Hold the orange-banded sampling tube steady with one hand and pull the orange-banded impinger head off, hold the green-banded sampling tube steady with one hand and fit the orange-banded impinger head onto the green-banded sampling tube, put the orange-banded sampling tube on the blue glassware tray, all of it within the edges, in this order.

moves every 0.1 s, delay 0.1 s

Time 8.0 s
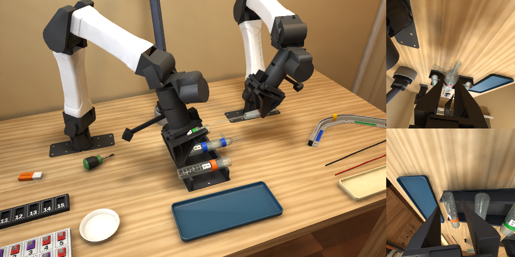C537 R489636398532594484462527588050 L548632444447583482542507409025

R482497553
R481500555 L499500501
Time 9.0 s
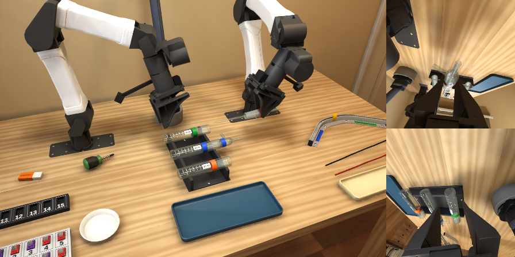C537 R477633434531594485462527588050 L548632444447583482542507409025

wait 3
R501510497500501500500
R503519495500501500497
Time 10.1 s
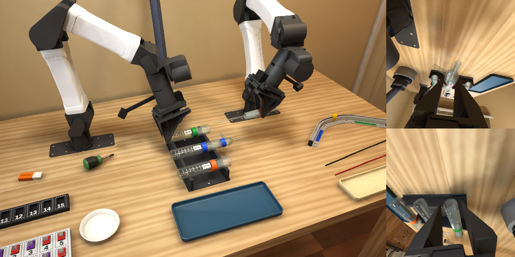C537 R479646431532593484463528589044 L548632444447583482542507409025

hold
R500501501501500500460
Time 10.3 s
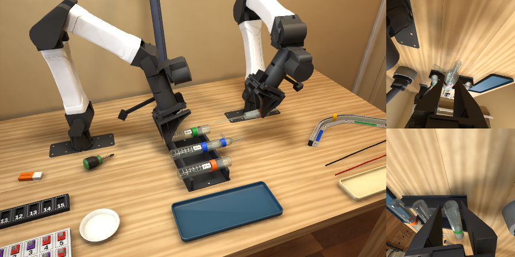C537 R479646431532593484463528589044 L548632444447583482542507409025

R500501501501500500460
R501501500500499500470
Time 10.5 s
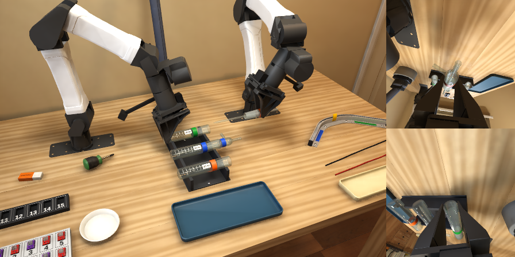C537 R479646431532594485463527589030 L548632444447583482542507409025

hold
R501499500
R500490501
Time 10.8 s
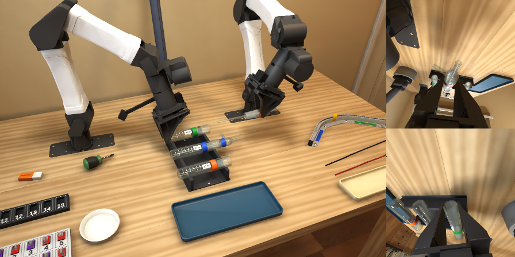C537 R479646431532593484463527589030 L548632444447583482542507409025

R500478499
R500466493
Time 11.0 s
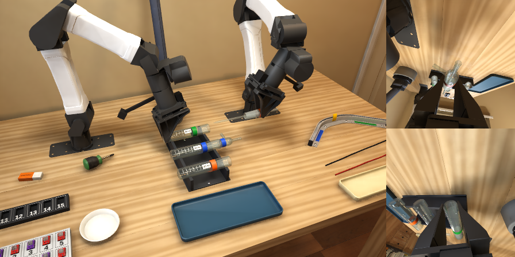C537 R479643430532594485463527589030 L548632444447583482542507409025

R500460486
R498470472
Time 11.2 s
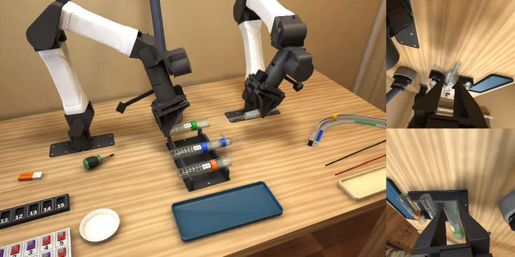C537 R479635428532594485463527589030 L548632444447583482542507409025

R497484462
R497495463
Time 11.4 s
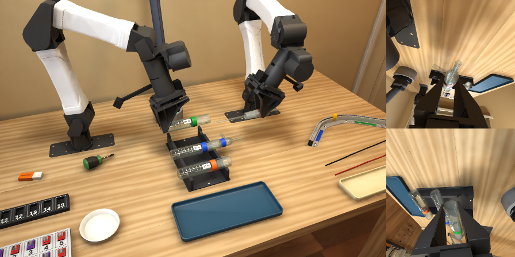C537 R478632423532594485462527589030 L548632444447583482542507409025

R498498472
R499498485
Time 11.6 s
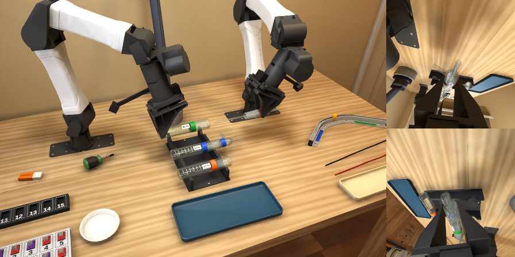C537 R477632416531594485462527589030 L548632444447583482542507409025

hold
R502499498
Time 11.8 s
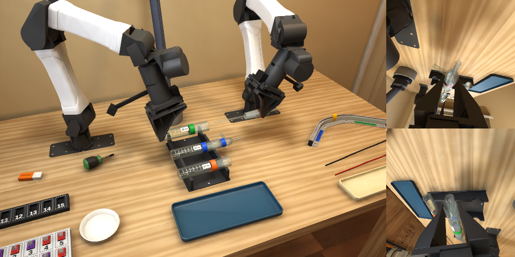C537 R477631414531594485463527589030 L548632444447583482542507409025

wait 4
L494501497
L488501493500499501500
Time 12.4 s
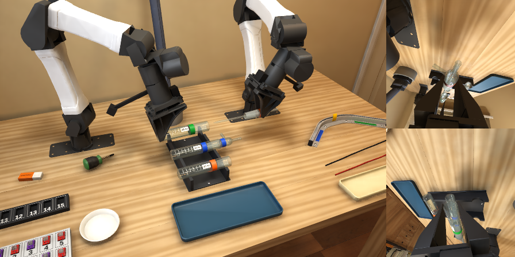C537 R477631414531594484463527589030 L548632444447583482542507409025

L482501489
L477501488
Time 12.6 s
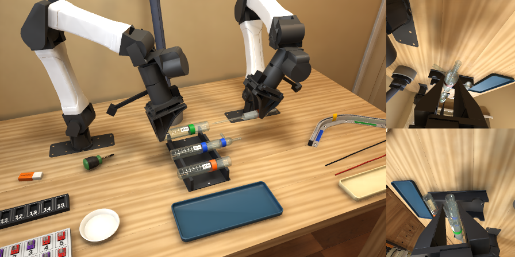C537 R477631414531594484463527589030 L545632442447583482542507410025

L471501488
L467500487
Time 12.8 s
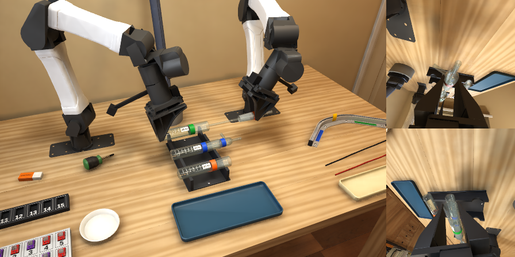C537 R477631414531594484463527589030 L541633440447583482542507410025

L465500486
L465500486
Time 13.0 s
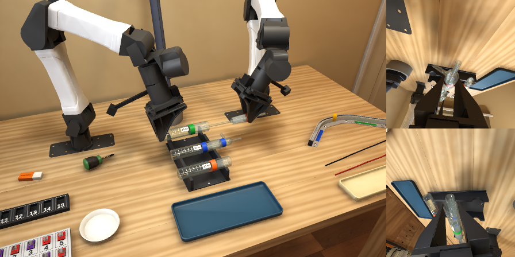C537 R477631414531594484463527589030 L536633438447583482542507410025

L470500488
L476499490
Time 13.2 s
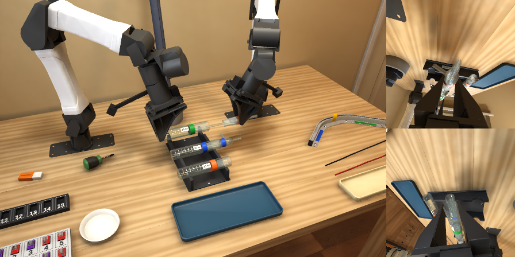C537 R477631414531594484463527589030 L529633436447583482542507410025

L486499494
hold
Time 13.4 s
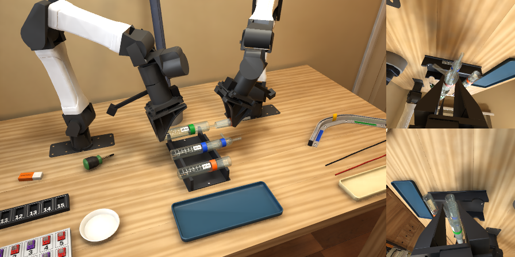C537 R477631414531594484463527589030 L524633434447583482543507410025

L498500499
hold
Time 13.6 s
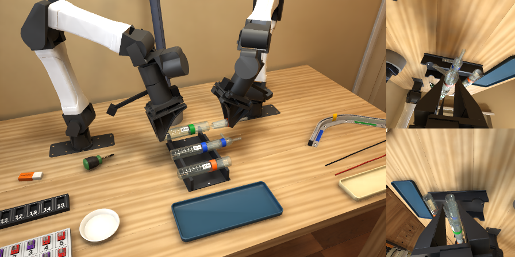C537 R477631414531594484463527589030 L523633433447583482542508410025

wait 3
L497499501500501499500
L493499502
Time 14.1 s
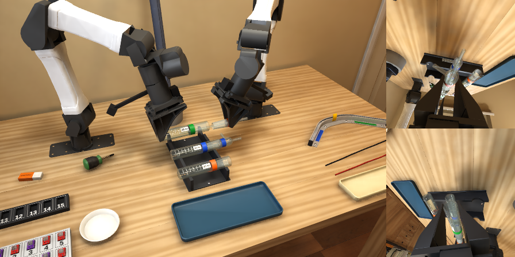C537 R477631414531594484463527589030 L523633433447583482542507410025

L489499499500501499500
L487499495
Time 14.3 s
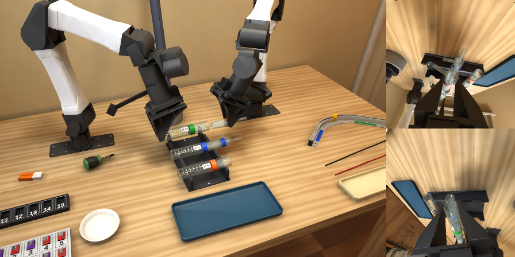C537 R477631414531594484463527589030 L521632434447583483541507409025

L485499493
L484499494
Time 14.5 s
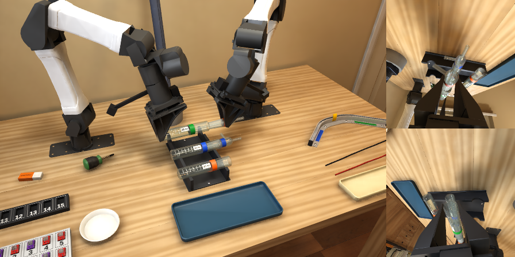C537 R477631414531594484463527589030 L519632433448583483541507409025

L484499493
L484499493
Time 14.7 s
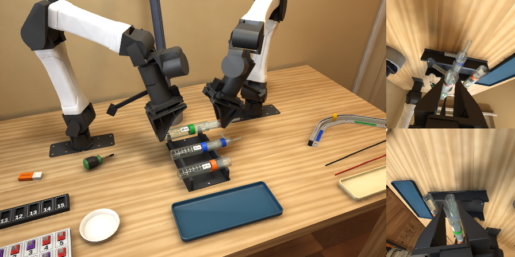C537 R477631414531594484463527589030 L516632432448584483541507409025

L484500493
L485500494
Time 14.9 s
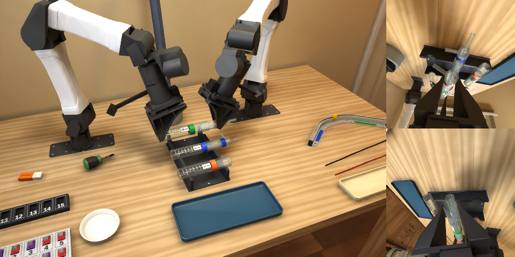C537 R477631414531594484463527589030 L513632431448584483541507409025

hold
hold
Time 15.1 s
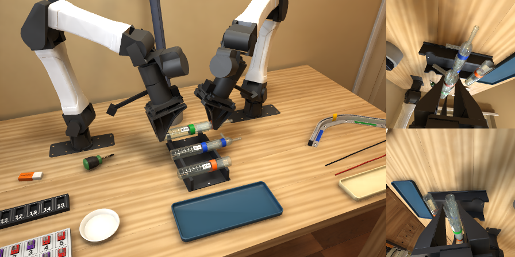C537 R477631414531594484463527589030 L511632430448584483541507409025

L498499498
hold
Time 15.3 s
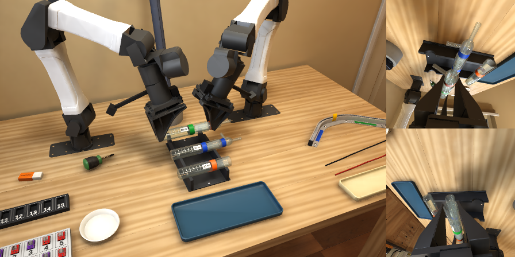C537 R476631414531594484463527589030 L510632430448584484541507409025

R506499500501500498500 L497498497499500501500
R516496502502499492500 L490494491496501505500
R529493504503497486500 L481489485493503510500
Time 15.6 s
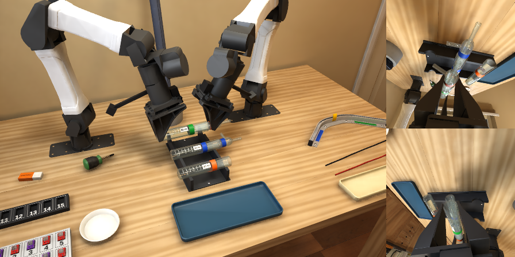C537 R476632414531594485463526589030 L510632430448584484540507409025

R542489506504496480500 L473483479490504514500
R555484510505494475500 L465477474487506518500
